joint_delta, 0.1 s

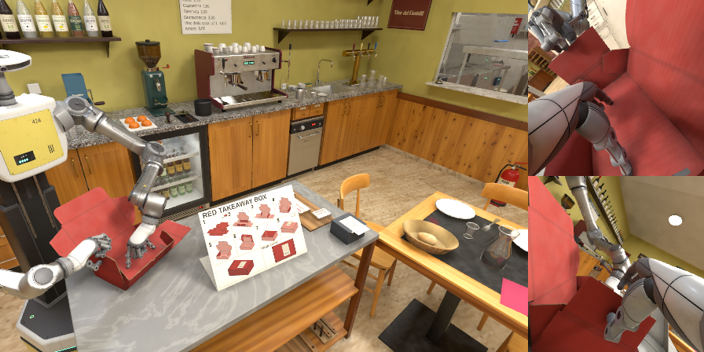R joints 59 56 -98 85 14 48 44, 588 -117 934, 1 65 -76, 1 76 65, 32, tips 14 17 123, 16 83 124, 7 48 81, -11 43 71. L joints 48 32 -63 90 79 -53 -36, 598 15 812, 0 -2 -100, 0 100 -2, 80, tips 8 15 130, 17 -115 133, 7 -47 80, -11 -44 71. Torso joints 793. Base. Camera 1434 -615 1723, -36 79 -49, 90 43 3

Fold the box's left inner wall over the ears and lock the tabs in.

R531548460496481528519493t501506499i500501500m500499499r500500500 L496500502493508503487499t500499500i500499500r500500500 B500500500
